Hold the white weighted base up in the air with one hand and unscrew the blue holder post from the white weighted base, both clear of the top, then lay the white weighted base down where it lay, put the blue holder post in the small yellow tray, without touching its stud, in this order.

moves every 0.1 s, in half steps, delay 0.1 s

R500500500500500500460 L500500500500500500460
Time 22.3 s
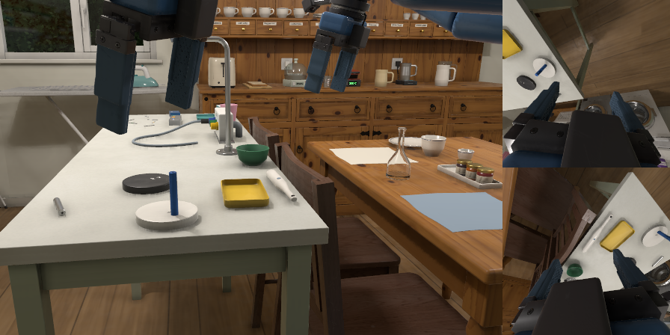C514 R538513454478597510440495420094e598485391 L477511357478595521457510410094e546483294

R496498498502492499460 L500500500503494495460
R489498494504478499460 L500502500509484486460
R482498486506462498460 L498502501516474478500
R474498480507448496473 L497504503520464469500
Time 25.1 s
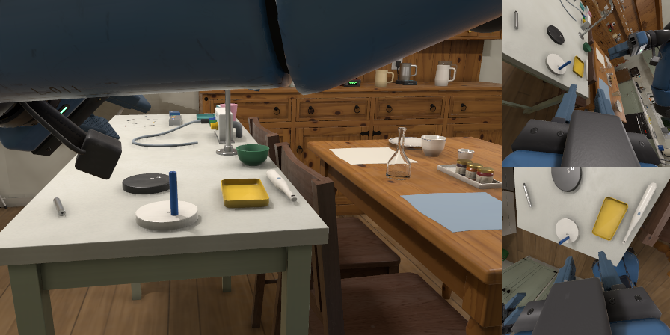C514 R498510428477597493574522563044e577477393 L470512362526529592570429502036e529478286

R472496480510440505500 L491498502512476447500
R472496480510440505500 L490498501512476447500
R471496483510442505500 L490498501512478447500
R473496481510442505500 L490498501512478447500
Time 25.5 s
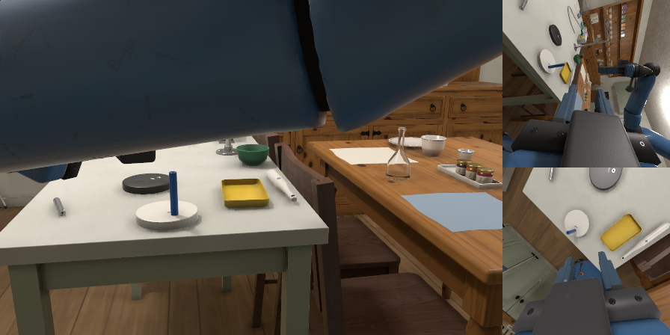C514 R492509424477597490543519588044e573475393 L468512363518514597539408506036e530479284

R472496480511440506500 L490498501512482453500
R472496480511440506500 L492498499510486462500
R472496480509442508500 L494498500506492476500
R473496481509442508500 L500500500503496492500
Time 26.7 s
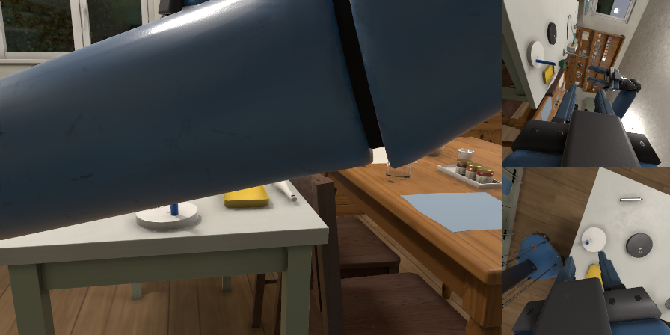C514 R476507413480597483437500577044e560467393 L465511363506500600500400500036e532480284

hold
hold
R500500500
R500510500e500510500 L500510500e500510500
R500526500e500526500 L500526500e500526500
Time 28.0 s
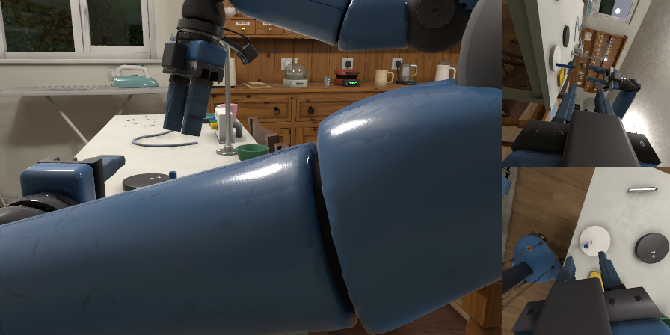C514 R476527413480597484437500578044e561484393 L465530363506500600500400500036e531496284

hold
hold
R503500500
hold
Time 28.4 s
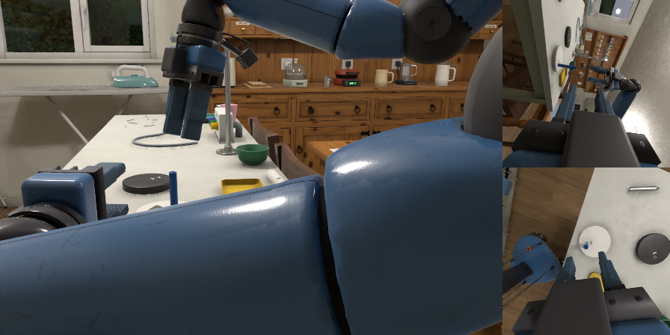C514 R476527414480597484437500578044e560487393 L465531363506500600500400500036e532500284

R502502499
R497514497
R496528495500502500500
R495544494
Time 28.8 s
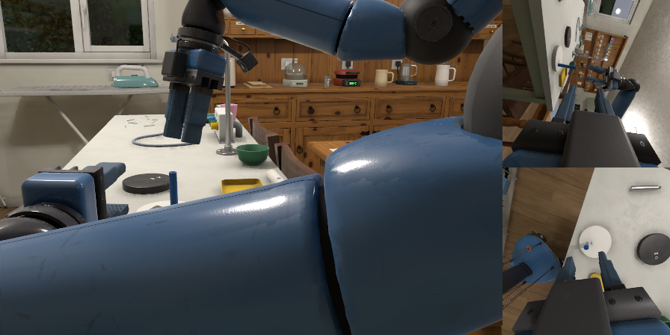C514 R476530413480597484437500578044e561487393 L465531363506500600500400500036e532500284

R491558492500502500500
R489562491
R489560491
R489554491
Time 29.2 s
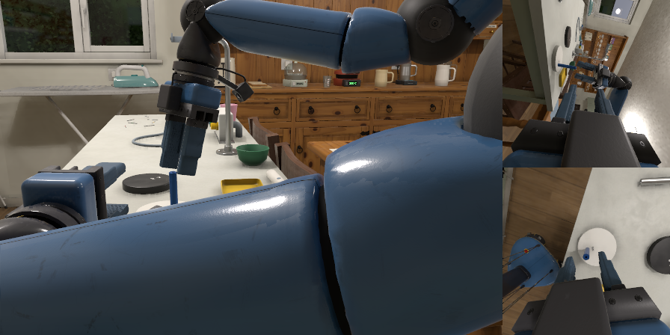C514 R474542412480597484438501579044e560487392 L465531363506500600500400500036e532500284

R491546492
R495534494
R497524497
R499512498
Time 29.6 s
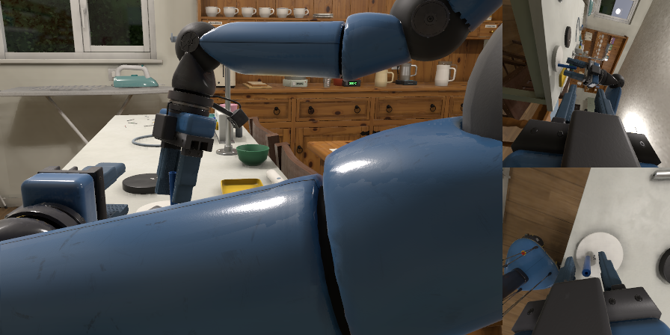C514 R472551410480597484438501579044e559486392 L465532363506500600500400500036e532500284

hold
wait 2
R500500500500500500460
R500500500500500500460
R500498500500500500460
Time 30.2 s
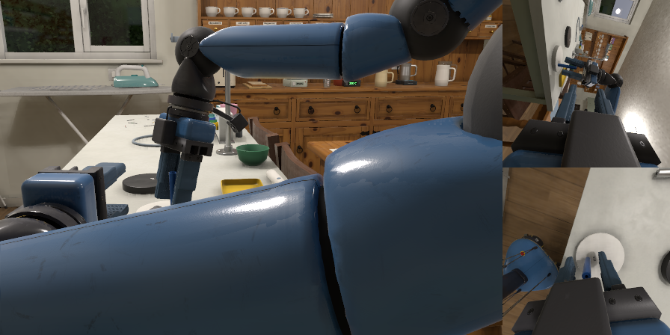C514 R472553410480597484438500579044e558486392 L465532363506500600500400500036e532500284

R500498500500500500461
hold
hold
hold
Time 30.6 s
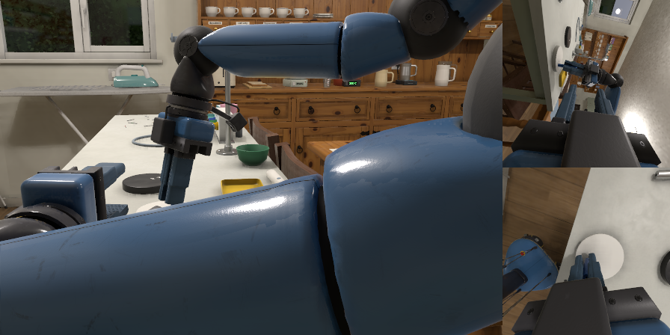C514 R472553410480597484438500579011e558486392 L465532363506500600500400500036e532500284

hold
R503488500 L503498500
R503474500 L503498503
R502452490500494503500 L502498511
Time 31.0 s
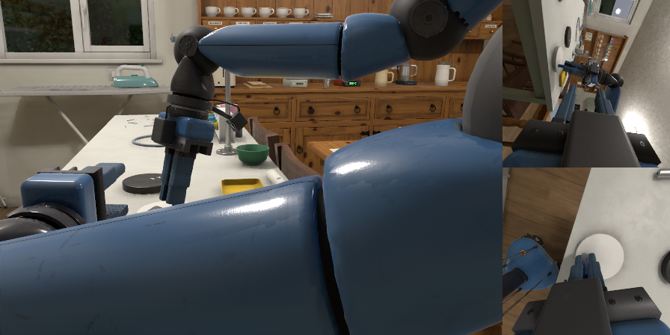C514 R472552410481597483438501579011e558486392 L465532363506500600500400500036e532500284

R503434476503484503500 L504498523
R508426461501476502500 L506498534
R512426453501470502500 L507498544
R510428454501470502500 L505498549
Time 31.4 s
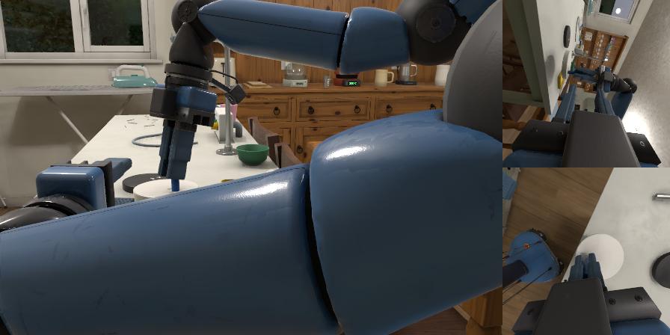C514 R474539404483597481428501570011e559487390 L466532369506500600500400500036e531499286

R508428461501474502500 L505498549
R503434476500484503500 L504498541
R501446492 L504500531
R500466500
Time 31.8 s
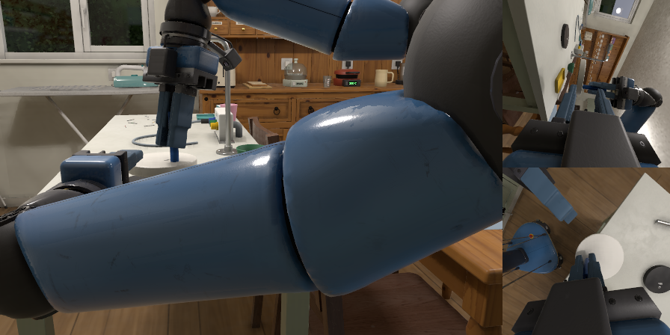C514 R475526397486597478418501558011e559487387 L466532379506500600500400500036e529497291

R500482500 L503498503
hold
hold
hold
hold
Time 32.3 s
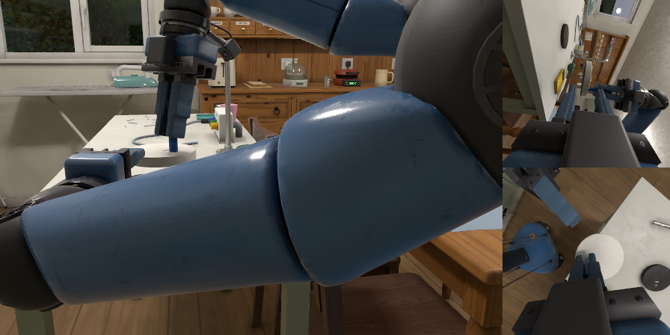C514 R475524397486597478418501558011e558487388 L466531381506500600500400500036e529497292

R503492500503500503500 L503498497
hold
R503492497 L503496497
hold
hold
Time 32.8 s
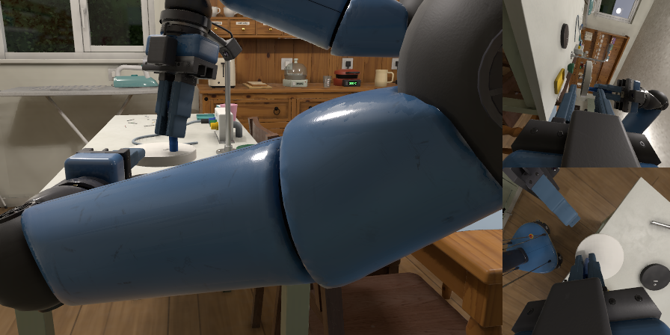C514 R475524397485597479418500558011e558487387 L467531380506500600500400500036e529497292

hold
L503498513
L507496526
L508496536499500498500
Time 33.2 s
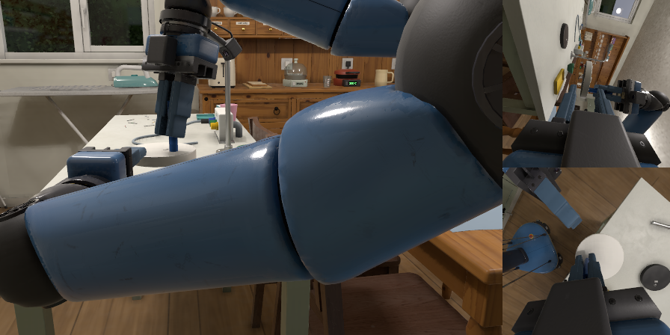C514 R475524397485597479418500558011e558487387 L467531382506500600500400500036e529497292

L507498542
L506498543
L503498537
L503498527
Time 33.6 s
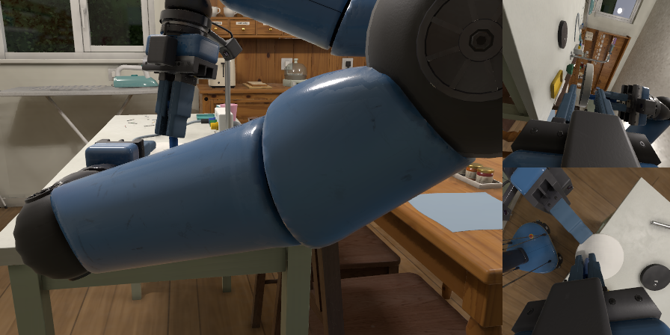C514 R475524397485597479418500558011e558487387 L468531392506500600499400500036e527494297

L504498520
L502496511
hold
hold
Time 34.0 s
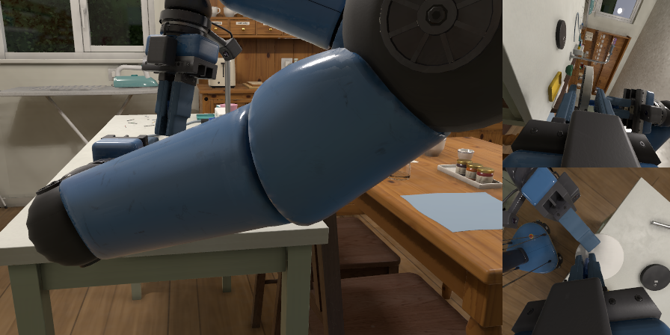C514 R475524397485597479418500558011e558487387 L468531395506500600499400500036e525492300

hold
L503500497498500501464
hold
L502498499
hold
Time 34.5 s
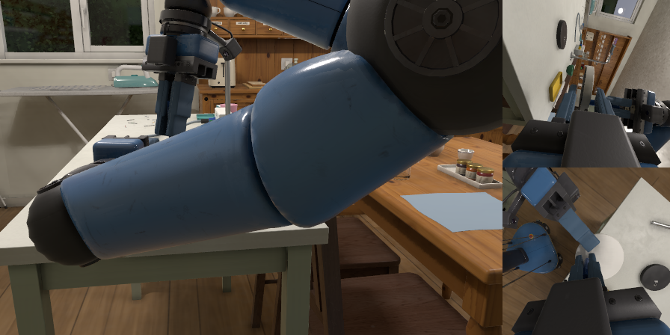C514 R475524397485597479418500558011e558487387 L468531395506501600500400501036e525492300

hold
hold
hold
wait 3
R503492500498494504500 L502496499498500501500
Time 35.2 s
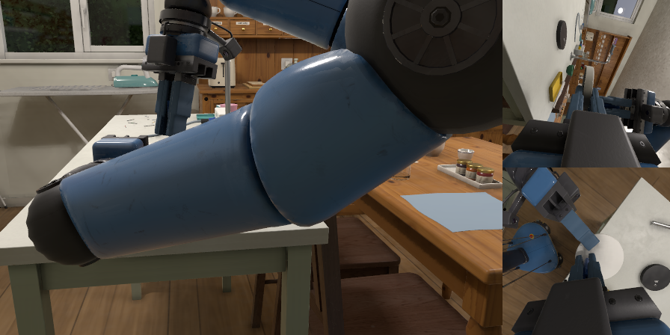C514 R475524397485597479418500558011e558487387 L468531395506501600500400501015e525492300

R504492499494486505500 L502496499494500502500
R506494500490478506500 L502496499490500504500
R504492502487468509500 L502494499486500505500
R505492503484460512500 L502494499481500506500
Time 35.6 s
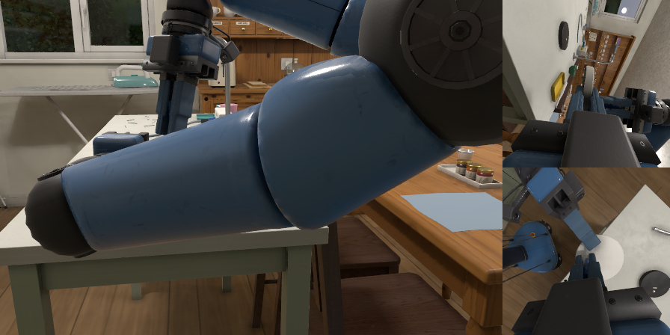C514 R475524397485595473413501550011e558487389 L468531395506506600502400506015e527494299

R505492503482454516500 L502492499480500507500
R505494503482452519500 L502492499478500509500
R507494505482454521500 L502492499477500507500
R507494505483456523500 L502492499478500506500
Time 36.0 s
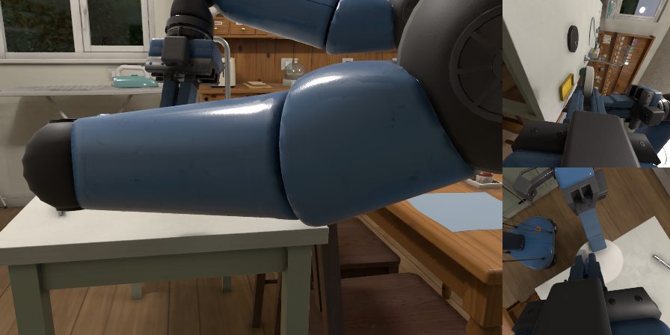C514 R476524398488588455402496519011e557484394 L468530395505523597508403522015e531496297

R507496505484456524500 L502492499480500507500
R504496505484456527500 L500492500478500509500
R505496506485456529500 L500492500478500509500
R505496506485458532500 L500492500480500507500
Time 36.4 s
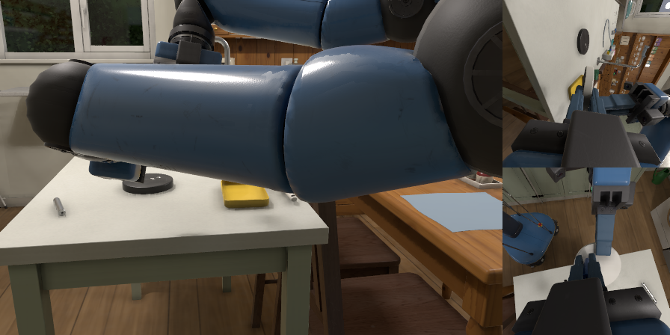C514 R477524399491579439403479486011e554480400 L468529395504540592514409539015e532497297

R507498505485460532500 L502492499478498509500
R507498505487460533500 L502492499478498509500
R505500506488462535500 L501492502480500507500
R505500506490470531500 L501492502483500507500
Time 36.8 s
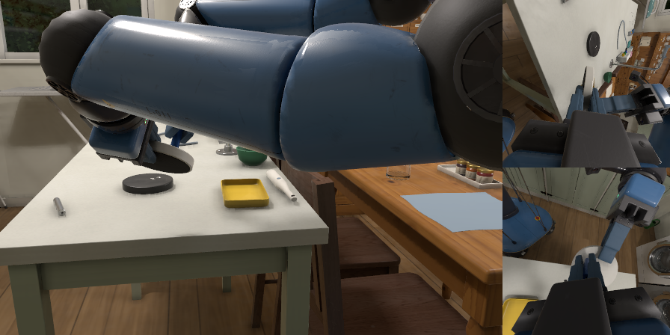C514 R478525400495570428420454461011e551474404 L468528395500556583520419555015e533496299

R504498505493478525500 L501492502488500505500
L502494499494500502500
R502496499498498504500
hold
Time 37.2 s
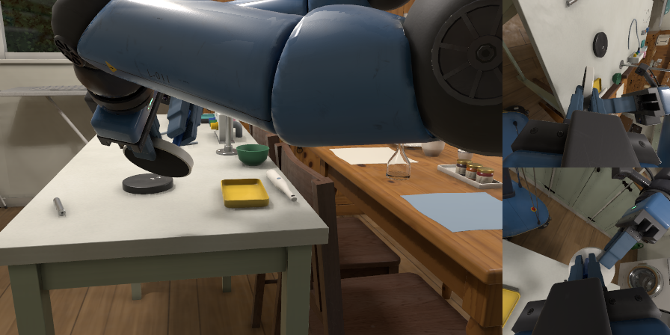C514 R478525401496565424436439452011e549469407 L468528396499564577523426563015e532495302

hold
R503494500501500502500
hold
hold
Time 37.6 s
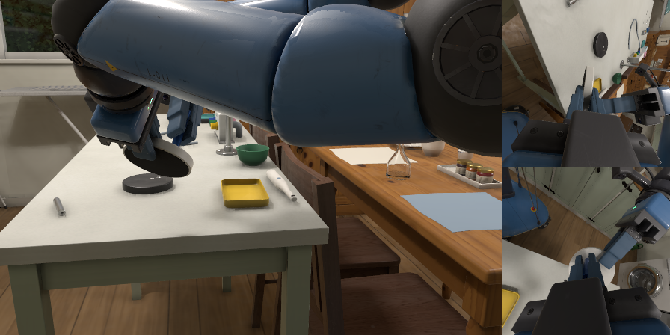C514 R478525400496565424437439452011e549470407 L468528395499564576523426563015e532495302

hold
R502496499497504497512
R502500499494512490500
R499498498490530474500
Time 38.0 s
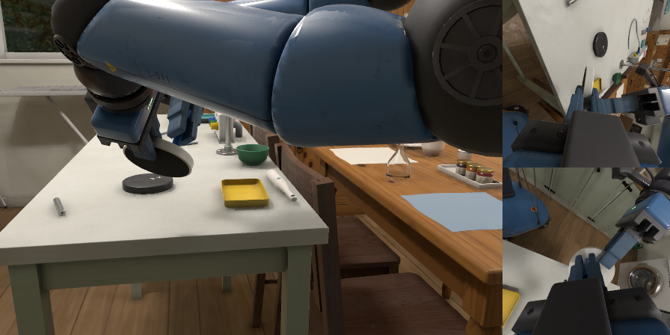C514 R478525400496564424436440453011e549469407 L468528395499564577523426563015e532495302

R497496500484550458500
R497496500480568443500
R499498498477576435500
R499496498475580432500
